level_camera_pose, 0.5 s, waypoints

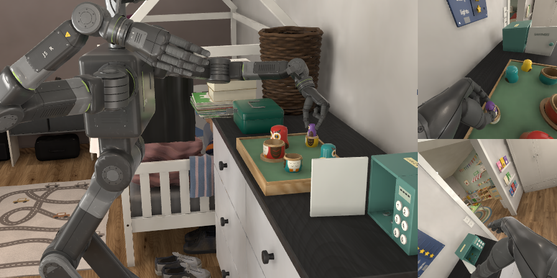R -41 184 1178, 82 38 42, 42 9 -90, 96, tips 15 -12 123, 21 106 124, 4 106 125, -13 107 122, -28 104 102. L 347 563 1840, -23 91 -35, -84 0 54, 10, tips 15 -28 124, 15 -62 125, 7 -44 63, -10 -42 56, -22 -42 51. Camera 675, -1 31 95, 100 3 0
R490546545582538542542509410096t500500500i500500500m500500500r500500500l500500500 L587641710477591465416500554010t500500500i500500500m500500500r500500500l500500500

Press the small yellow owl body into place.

R490546545583538542542509409096 L587646710477591465416500554000t502486496i503513496l501501501
